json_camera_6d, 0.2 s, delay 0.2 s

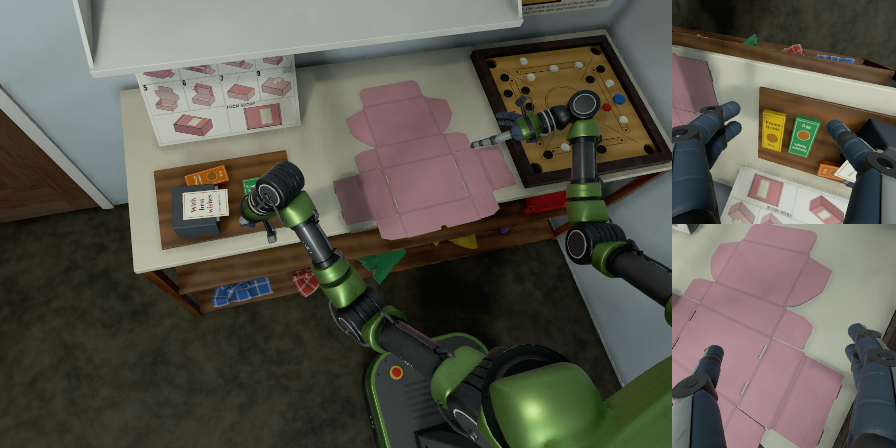R 439 -266 1242, -60 -7 80, 66 -60 45, 126, tips 0 -75 146, 12 74 147, -12 74 147. L -158 -16 1076, 9 18 98, -95 30 3, 91, tips 0 55 145, 12 -53 147, -12 -53 147. Base. Camera 1900, 9 -37 -93
{"right": {"position": [0.439, -0.266, 1.242], "rotation": [-0.450, -0.796, -0.406, 0.661, -0.602, 0.448], "gripper": 0.126, "thumb": [0.000, -0.075, 0.146], "index": [0.012, 0.074, 0.147], "middle": [-0.012, 0.074, 0.147]}, "left": {"position": [-0.158, -0.016, 1.076], "rotation": [0.288, 0.937, -0.198, -0.954, 0.299, 0.029], "gripper": 0.091, "thumb": [0.000, 0.055, 0.145], "index": [0.012, -0.053, 0.147], "middle": [-0.012, -0.053, 0.147]}, "base": [0.000, 0.000, 0.000]}

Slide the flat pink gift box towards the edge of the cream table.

{"right": {"position": [0.439, -0.243, 1.305], "rotation": [-0.449, -0.796, -0.406, 0.661, -0.602, 0.449], "gripper": 0.126, "thumb": [0.000, -0.075, 0.146], "index": [0.012, 0.074, 0.147], "middle": [-0.012, 0.074, 0.147]}, "left": {"position": [-0.061, -0.086, 1.151], "rotation": [0.291, 0.934, -0.209, -0.952, 0.304, 0.034], "gripper": 0.084, "thumb": [0.000, 0.051, 0.145], "index": [0.012, -0.052, 0.147], "middle": [-0.012, -0.052, 0.147]}, "base": [0.000, 0.000, 0.000]}
